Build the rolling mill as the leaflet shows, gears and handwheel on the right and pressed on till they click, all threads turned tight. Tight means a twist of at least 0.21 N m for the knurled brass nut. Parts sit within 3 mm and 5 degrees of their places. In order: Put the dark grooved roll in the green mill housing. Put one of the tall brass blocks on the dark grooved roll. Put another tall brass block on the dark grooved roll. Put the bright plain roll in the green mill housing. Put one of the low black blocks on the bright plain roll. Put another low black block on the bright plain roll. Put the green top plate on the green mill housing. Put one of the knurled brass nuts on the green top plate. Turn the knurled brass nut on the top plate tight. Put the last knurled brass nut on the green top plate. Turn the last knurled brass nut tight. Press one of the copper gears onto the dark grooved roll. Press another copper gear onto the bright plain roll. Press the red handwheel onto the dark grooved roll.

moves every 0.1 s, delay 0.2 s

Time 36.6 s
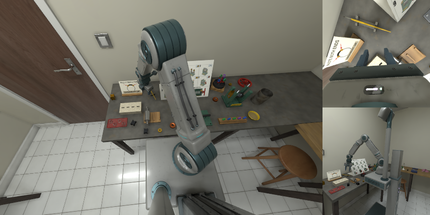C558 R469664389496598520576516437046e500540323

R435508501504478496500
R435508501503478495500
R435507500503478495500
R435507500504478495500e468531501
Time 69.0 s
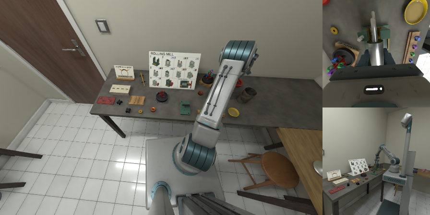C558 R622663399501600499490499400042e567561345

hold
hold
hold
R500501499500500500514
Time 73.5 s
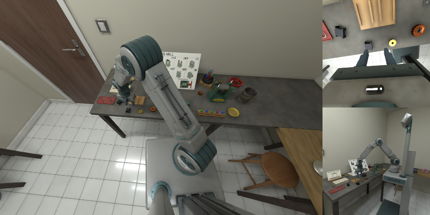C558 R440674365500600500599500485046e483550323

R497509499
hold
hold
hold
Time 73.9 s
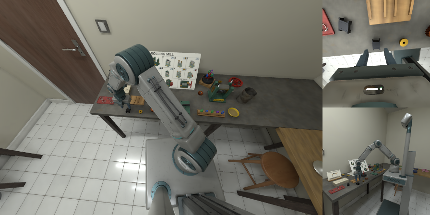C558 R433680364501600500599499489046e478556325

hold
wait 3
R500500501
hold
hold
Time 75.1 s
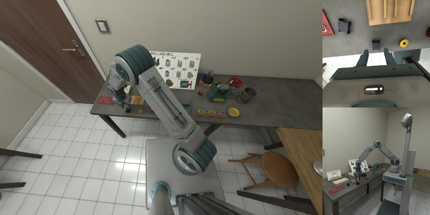C558 R433680364500600500599500489046e478556325

R500518502500502500500
R500518501
R501513501
R500508500
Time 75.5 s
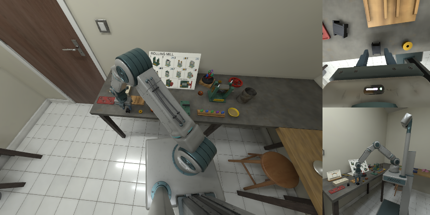C558 R433688365500600500599500486046e476561328

R500504500
hold
hold
R500499500500500500460
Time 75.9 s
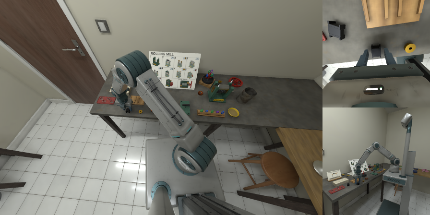C558 R433690365500600500599500486046e475562328

R500499500500500500460
R500500500500500500468
hold
hold
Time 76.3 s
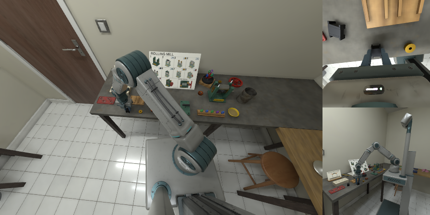C558 R433690365500600500599500486028e475562328

hold
R501496500500501500500
R504492500500502500500
R512486502500506500500
R521483505500510500500
R534478508500517500500e517477494
R545477510500523500500e522474493
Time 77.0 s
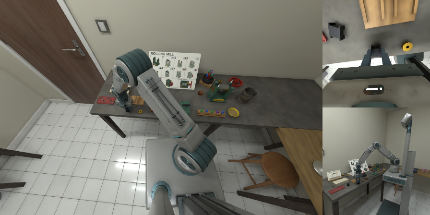C558 R436687365500600500598500482028e477560328

R553476511500528500500e526474494
R558478512499530500500e529476495
R560478513499530500500
R560479513500530500500
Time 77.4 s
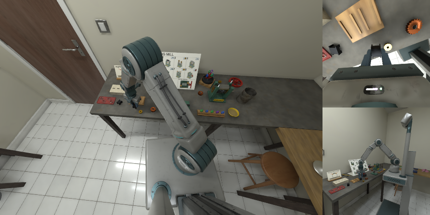C558 R456677369499600500585501448028e489547325

R560478513500531500500
R560478513499531500500
R560478513499531500500
R560479512500531499500e520488492
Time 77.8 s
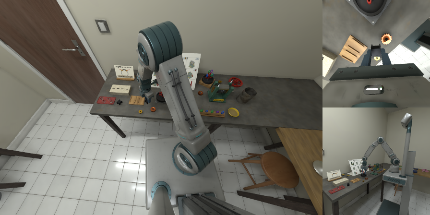C558 R481668375499600500554501416028e502539323

R559479512500530499500e517490493
R559479512500530500500e518492495
R561480514500531500500
R561482513499531500500
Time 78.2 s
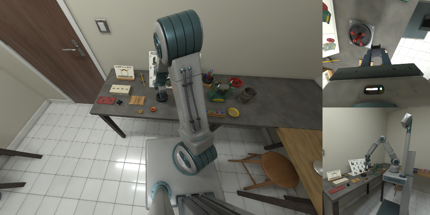C558 R506659380500600500512500401028e511534320

R561484513499531500500
R562487513500531500500
R563489513500531500500
R563489514500530500500
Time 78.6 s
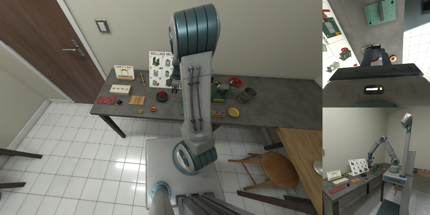C558 R528652384499600500473500404028e517533321

R563489514500530499500e512509517
R562489513500531499500
R562489513500531500500
R563489513500531500500
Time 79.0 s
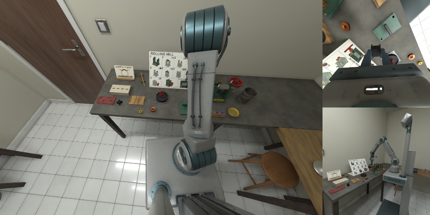C558 R554648390499600500434500425028e524535326

R564490513500531500500
R562490513500531500500
R559492513500529500500e523523524
R555495512500527500500e523525523
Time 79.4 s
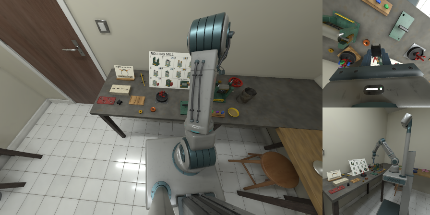C558 R580643395500600500408500462028e532541335

R544500510500522500500e521522519
R533503507500516500500e518517513
R519505504501509499500e511511508
R508506502501505499500
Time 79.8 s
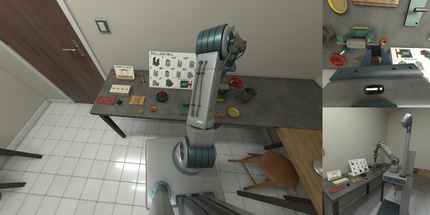C558 R603641400499600500400499500028e542551344

R502504500
hold
hold
hold
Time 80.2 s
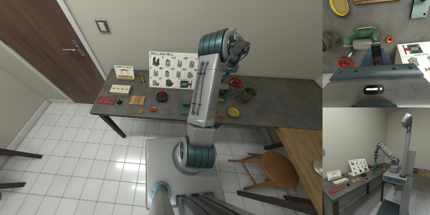C558 R608644401500600500400500510028e545554346

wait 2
R500502500499499500500
R499504500
R499509500498500500500
R499514500498500500500
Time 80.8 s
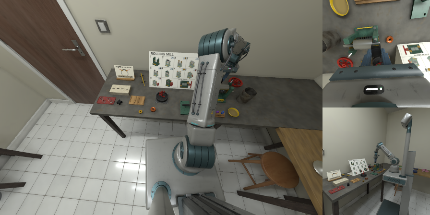C558 R608644401500600500400500509028e545555347

R500517500
R500516500
R500514499
R500512500
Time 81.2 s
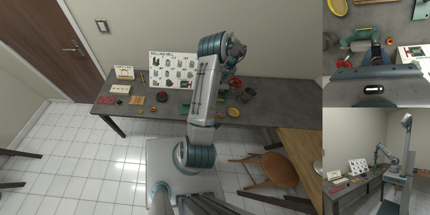C558 R608650401500600498400500509028e546558349

R499511500
R499509500
R499507500
R499504500
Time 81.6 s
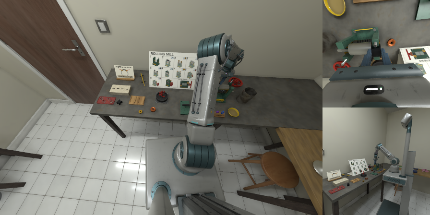C558 R608655401500600497400500509028e546559350

R499502501
hold
hold
R499500500500500501513
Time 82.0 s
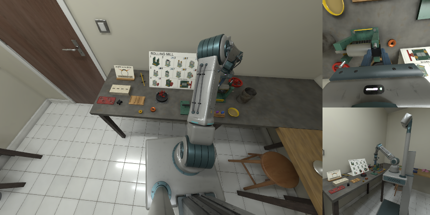C558 R608657401500600498400501509028e546560351

hold
hold
hold
R501498500
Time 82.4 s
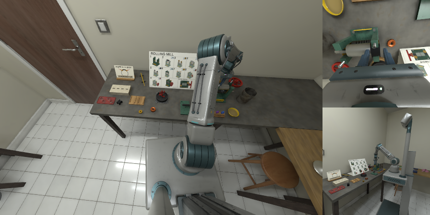C558 R608657401500600498400500509041e546560351

R501494500500499500500
R500486500500498500500
R499476500500495500500
R494469499500491500500e493486491
R486468498500486500500
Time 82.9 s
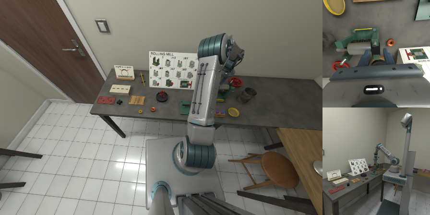C558 R608653401500600498400500506041e546559350

R472475498500482500505
R459487496500479500500
R448498495500477501500
R440506495500476501500
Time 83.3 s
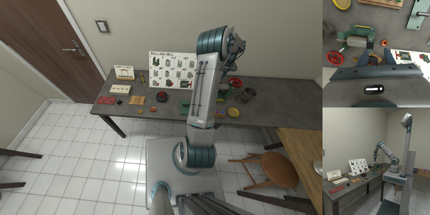C558 R600642400500600498401500485046e542551345

R436510494500476500500e471484483
R435511494500476500500e471487484
R434511494500476501500e474489485
R435512494500476501500
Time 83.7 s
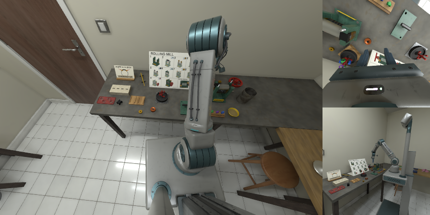C558 R575644398500600498412499452046e531543337

R435512494500476501500
R435511494500477500500
R436511493500477500500
R435511494500476501500
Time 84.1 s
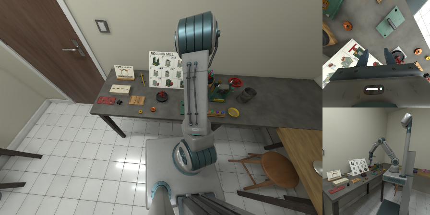C558 R548649396500600498434499425046e521539331

R435511494500476501500e478501493
R435511494500476501500e476503495
R435511494501476500500
R436511494501477500500
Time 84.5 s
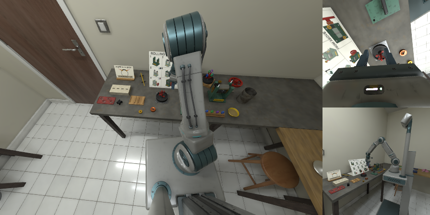C558 R517654393500600498468498405046e510538326

R436511494500477501500
R435511494500476501500
R435511494500476501500e475512500
R435511493501476500500
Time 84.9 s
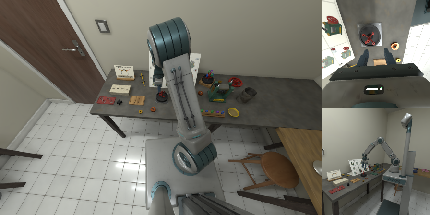C558 R493659391500600499497499400046e503540326

R435511494501477500500
R435511494500477501500
R436511494500477501500
R436511494501476500500e472522502
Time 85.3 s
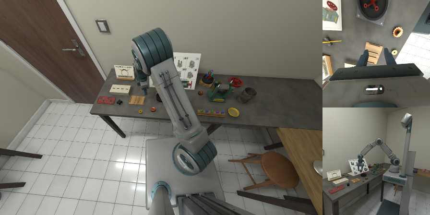C558 R463664388500600499536499407046e490548326

R435511494501476500500e470525502
R435511494500476501500e471529503
R438513495500477501500
R442514495501479501500
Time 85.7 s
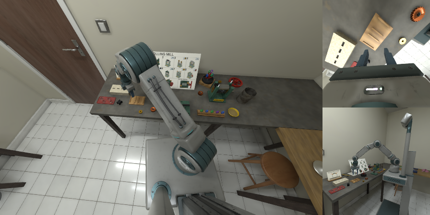C558 R439668386500600500562499422046e481556327

R450516495501482500500
R463517496501486500500
R477516498500491501500
R489513499500496501500
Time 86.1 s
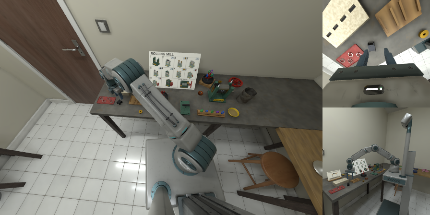C558 R416675384501600500582499443046e470570329

R496508500
hold
R500500500
hold
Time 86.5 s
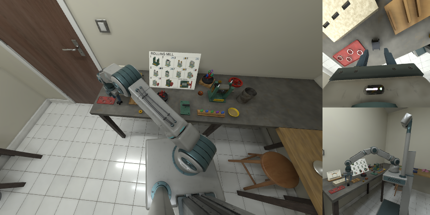C558 R411679384500600500586500448046e466577330

hold
hold
R501503501
R501506501
R501512501
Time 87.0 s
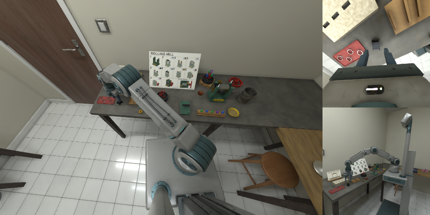C558 R411680384500600500585500448046e466577330

R501516501
R501519501
R501518501
R501514500
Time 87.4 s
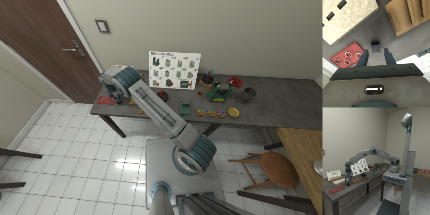C558 R412686384500600500585500448046e466581331

R500508500
R500503500
hold
R500500500500500500460
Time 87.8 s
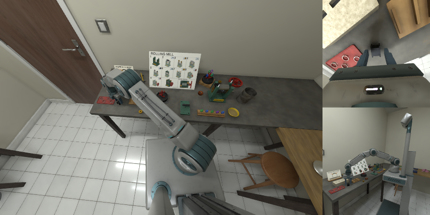C558 R412690385500600500585500448046e465583332

R500500500500500500460
R500500500500500500469
hold
hold
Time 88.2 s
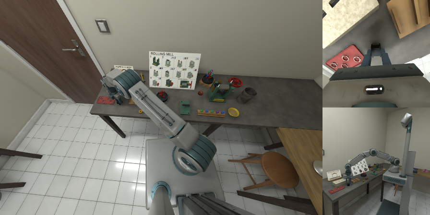C558 R412690385500600500585500448028e465583332

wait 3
R501497500
R504492500500501500500
R512485501500504500500
R522480502500508500500
R536476503500513500500e516464494
R547474503500517500500
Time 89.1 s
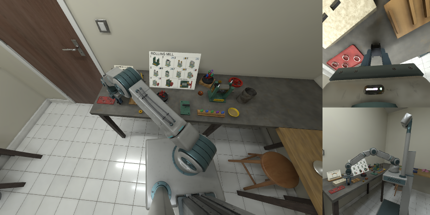C558 R415686385500600500583500445028e468577332

R555473503500520500500
R559474504500521500500
R561475505499521500500
R561475504499521500500e528469492
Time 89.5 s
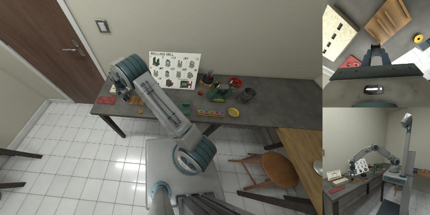C558 R432677386499600500570501428028e475564330

R561475504499522499500
R561475504500522499500
R561475504500522500500
R562476504500522500500
